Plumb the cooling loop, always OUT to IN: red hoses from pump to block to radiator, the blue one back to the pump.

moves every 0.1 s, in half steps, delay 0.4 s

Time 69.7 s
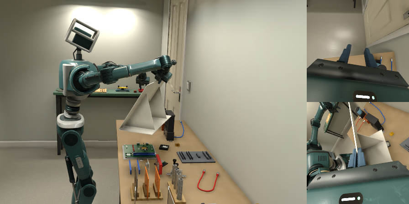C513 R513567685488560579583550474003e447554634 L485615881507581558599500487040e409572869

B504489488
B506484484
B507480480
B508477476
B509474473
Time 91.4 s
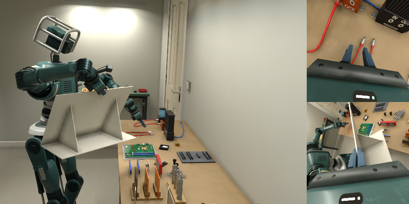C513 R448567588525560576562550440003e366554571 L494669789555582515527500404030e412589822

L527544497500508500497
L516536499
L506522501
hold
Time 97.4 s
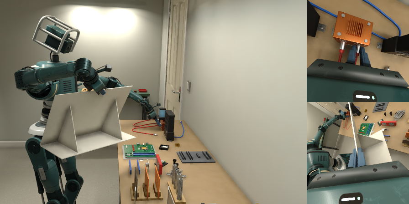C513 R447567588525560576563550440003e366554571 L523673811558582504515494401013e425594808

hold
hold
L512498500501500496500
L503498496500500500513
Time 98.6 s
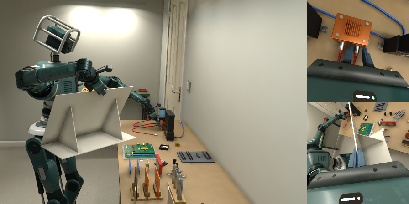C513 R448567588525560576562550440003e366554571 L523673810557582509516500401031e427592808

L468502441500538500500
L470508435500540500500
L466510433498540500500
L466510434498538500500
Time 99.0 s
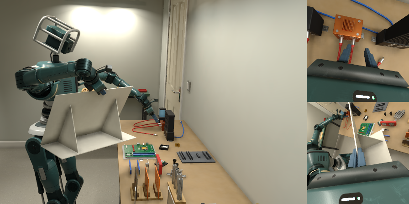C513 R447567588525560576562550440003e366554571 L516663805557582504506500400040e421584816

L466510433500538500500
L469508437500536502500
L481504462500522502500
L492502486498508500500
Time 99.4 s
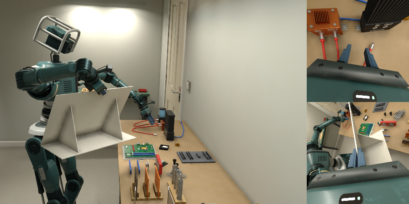C513 R448567588525560576562550440003e366554571 L509665791556582487477500403040e417583819

hold
L500500502500500500500
hold
L500500500
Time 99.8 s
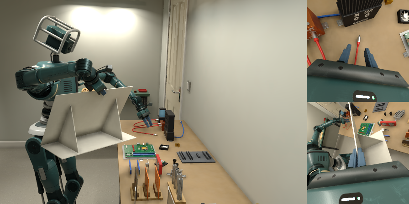C513 R448567588525560576562550440003e366554571 L504666780552582476458501409040e417584820

L502504498500500500488
L518524491498498498500
L534544482498494498500
L543554478498494498500e541530453
L541552479499494496500e540532451
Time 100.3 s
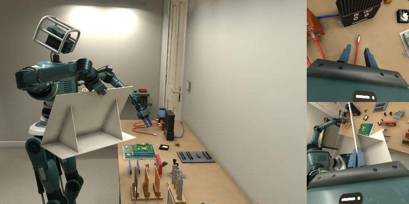C513 R448567588525560576562550440003e366554571 L504666780552582476458500409040e417584820

L527544487
L514534492
L506518499
L502506500498500500500
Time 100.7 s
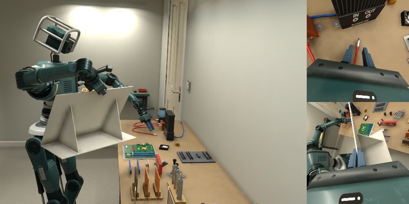C513 R448567588525560576562550440003e366554571 L510674777554581476460500408028e423589813

hold
L500506500500500500472
hold
hold
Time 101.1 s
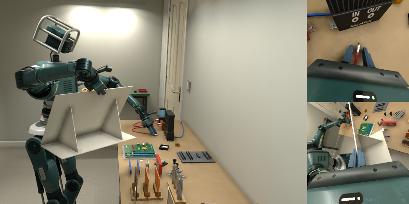C513 R447567588525560576563550440003e366554571 L514680775556580477462500408028e427593807

hold
hold
hold
L501494496500498502500
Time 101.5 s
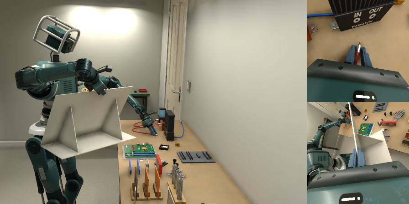C513 R448567588525560576562550440003e366554571 L515680776556580478462501407014e426593808

L505474495500492502500
L511462494500482500500
L511474496500474500500
L513488496500468500500
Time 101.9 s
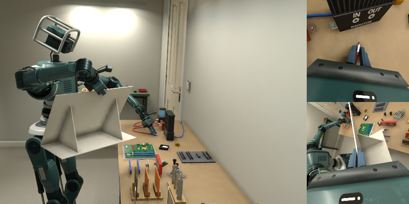C513 R448567588525560576562550440003e366554571 L515680775556580477462500408013e426593807

L515494497500466500500
L515494497500466500500
L515492495500466500500
L515492495500468500500
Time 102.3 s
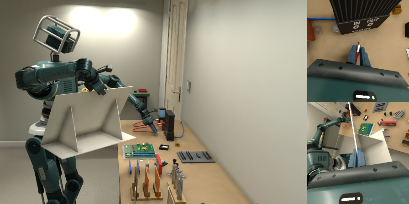C513 R448567588525560576562550440003e366554571 L516675774558580484473500404013e427590808

L513496494502468500500e517506473
L509498496502474500500e515504476
Le508502487
hold
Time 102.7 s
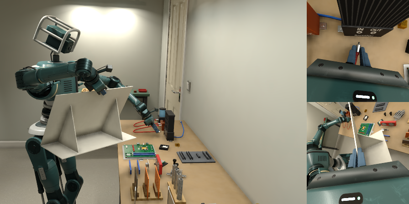C513 R448567588525560576562550440003e366554571 L519674773560580499498500400013e429592804

L500500500498500500500
hold
hold
L514500503
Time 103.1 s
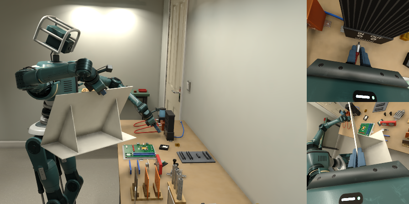C513 R448567588525560576562550440003e366554571 L522673772559580510515501401013e432594800

L526500505
L526500503
L520498502500498498500
L514498501
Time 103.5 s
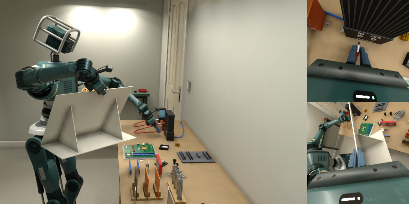C513 R448567588525560576562550440003e366554571 L522673772559580509515500401013e432594800

L514498501501500496500
L518498501
L522496502503500494500
L526496503515502497500
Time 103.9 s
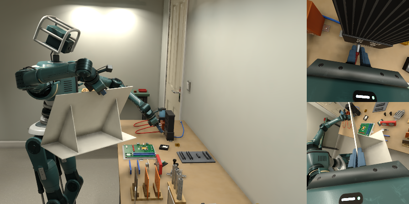C513 R448567588525560576562550440003e366554571 L526673773559580510516500401013e434594796

L526496503525502497500
L526496503505500495500
L526496503477500492500
L522496502463502489500
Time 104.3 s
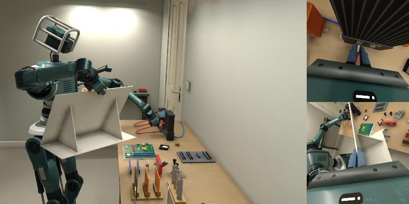C513 R447567588525560576563550440003e366554571 L527673773560580511516501401013e435595794

L520496502468500488500
L520496502493500493500
L522496502521500498500
L522494502535500500500e526492458
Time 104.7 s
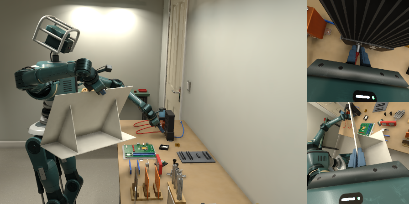C513 R447567588525560576563550440003e366554571 L528673773559580513516503401013e435595793

L522494502533502500500
L522494502507502495500
L522494502479500490500
L522496500463500489500
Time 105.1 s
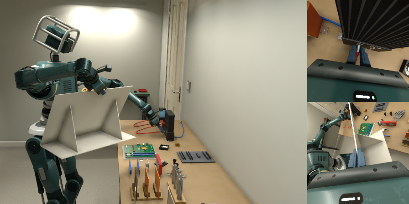C513 R447567588525560576563550440003e366554571 L529673774560579508516497401013e435596794

L522494500465498489500
L522496502493498493500
L524494502519500495500
L524494502519500495500
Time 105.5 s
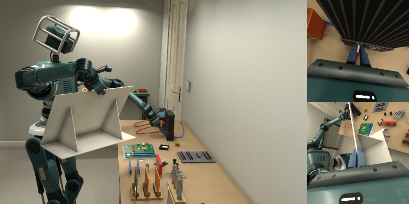C513 R447567588525560576563550440003e366554571 L529673774559580512516504401013e436595793

hold
hold
L512496500501500496500
L501498496500500500513
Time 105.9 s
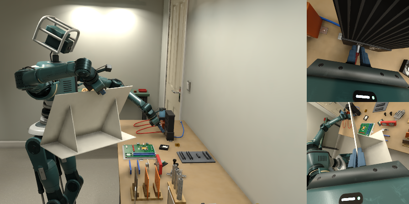C513 R447567588525560576563550440003e366554571 L529673773560580507516497401013e435595794

L499500496
hold
hold
L498492502500500500504
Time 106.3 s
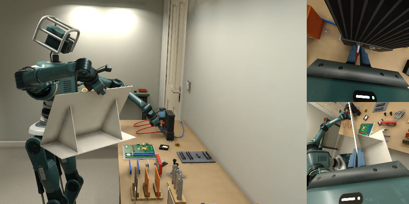C513 R447567588525560576562550440003e366554571 L529673773560580510515500401013e435595794

L484458501
L467420500
L462400505497492506500e482442554
L465400514494482511500e484440542
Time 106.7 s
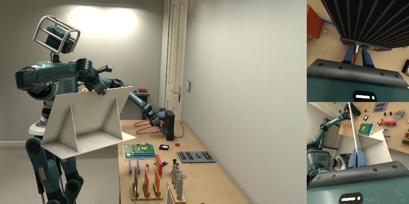C513 R448567588525560576562550440003e366554571 L529673773560580510515500401026e435595794

L468402518493478513500
L469402523493476515500
L465404532491474517500
L460410539491474517510
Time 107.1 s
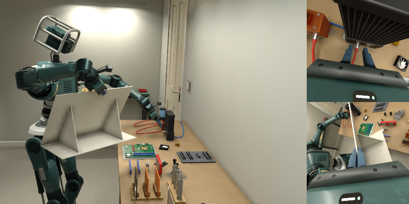C513 R448567588525560576562550440003e366554571 L523659773558581510518499402030e432587803

L459428545490472519500
L460446551490472521500
L459460555490470521500
L456470561490470521500
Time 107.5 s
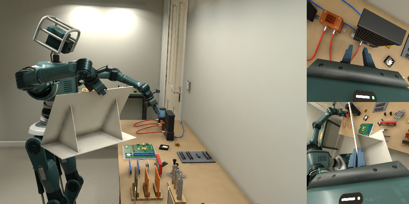C513 R448567588525560576562550440003e366554571 L516638778548587514535496407030e428577810

L455476565488472520500
L455480567488472520500
L455482567490472521500
L458484563490472519500
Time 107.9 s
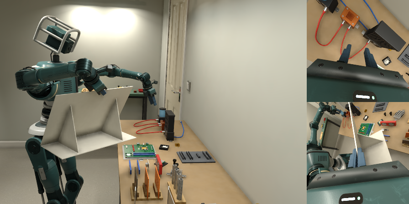C513 R448567588525560576562550440003e366554571 L507625789532593516555495416040e424572815

L474490540494482511500
hold
hold
hold
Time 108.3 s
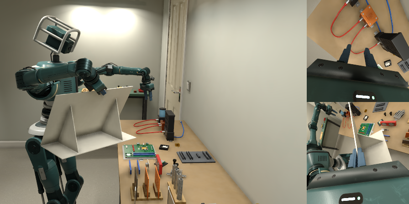C513 R448567588525560576562550440003e366554571 L497620803514598512572498430040e418570820

L500500500
hold
B503501498
B512503492
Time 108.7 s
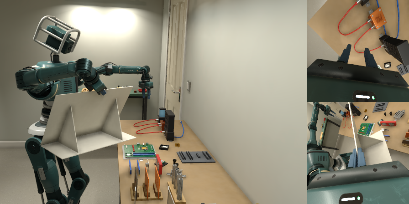C513 R448567588525560576562550440003e366554571 L494619808509599510577500436040e417570821

B526506483
B540509475
B551511468
B557512464
B559512463
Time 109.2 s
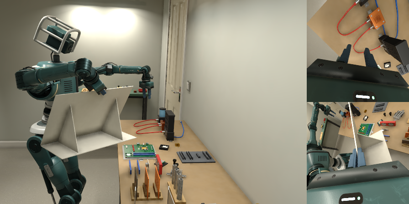C513 R448567587526560576562550439003e367554572 L496619807509599510577499436040e420570820

B557511464
B552510467
B543509472
B530507480
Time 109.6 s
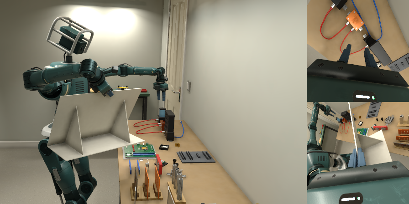C513 R459567580532560573556550434003e376554571 L527619794510599509570500429040e451570814

L496496501500500500500 B517504489
hold
hold
hold
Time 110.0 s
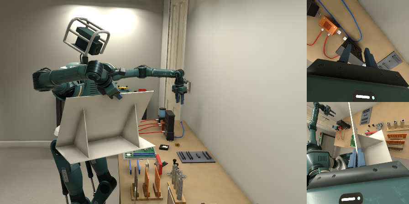C513 R470568570539560570549550429003e386554570 L558619776510599508563500422040e485570804

hold
L502502500
hold
hold
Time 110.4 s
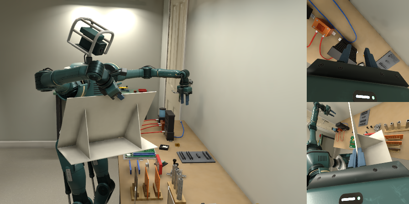C513 R471567568541560569548550428003e388554570 L563619772510599508561500421040e492570801

L502546502497494504500
L503592505493488507500
L503612505492486509500
L503610505492486509500
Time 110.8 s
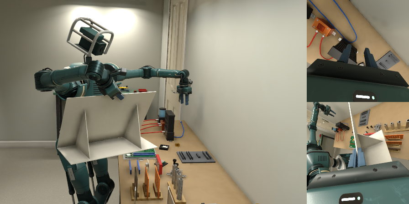C513 R471567568541560569548550428003e388554570 L563619772510599508561500421040e491570802

L502610502495490507500
L502610502495494503500
L502608500
L500602500
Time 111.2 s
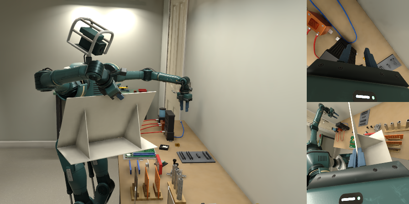C513 R471567568541560569548550428003e388554570 L564635773506600505567500426040e493575800

L500560500
L500518500
hold
hold
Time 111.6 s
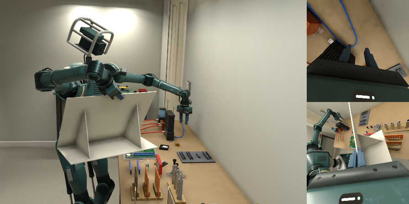C513 R471567568541560569548550428003e388554570 L565659774502600502571500429040e495584795

L500500502
hold
L498514500500498500495
L496538499
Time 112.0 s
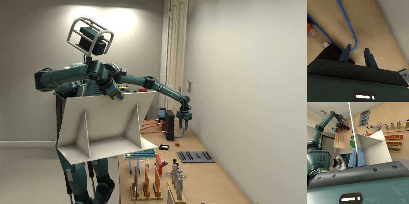C513 R471567568541560569548550428003e388554570 L565667774502600502570500429040e496587793

L494556499500500500495
L492560499500500500495
L494550499
L496538499
L498520500
